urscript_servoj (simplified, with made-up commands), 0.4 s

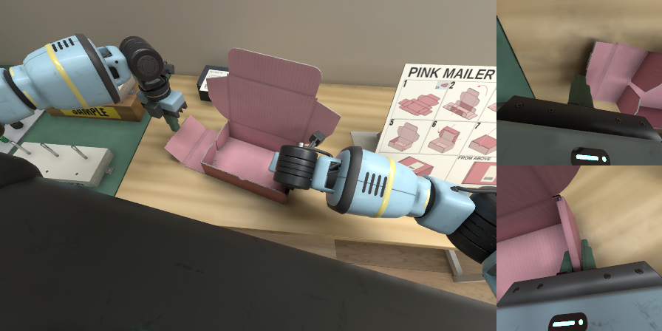R joints 87 16 -90 105 33 -93 99, 483 -27 21, 50 -8 -86, -18 -98 -1, 10. L joints 95 56 -80 93 81 -83 29, 517 342 61, 0 -5 -100, -13 -99 5, 0. Torso joints 431. Base. Head 16 58. Camera 164 19 526, 51 14 -85, 27 -96 0
right: servoj([1.5158, 0.2856, -1.5682, 1.8327, 0.5774, -1.6314, 1.7217])
right: rq_move(231)
left: servoj([1.6627, 0.9803, -1.4036, 1.6310, 1.4209, -1.4466, 0.5136])
left: rq_move(255)
set_torso([0.431])
set_base([0.000, 0.000, 0.0000])
set_head([0.2712, 1.0138])

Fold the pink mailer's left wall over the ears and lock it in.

right: servoj([1.5005, 0.2766, -1.6058, 1.8066, 0.5198, -1.6186, 1.7414])
right: rq_move(234)
left: servoj([1.5931, 0.9870, -1.3388, 1.5630, 1.6021, -1.3625, 0.3894])
left: rq_move(254)
set_torso([0.430])
set_base([0.000, 0.000, -0.0005])
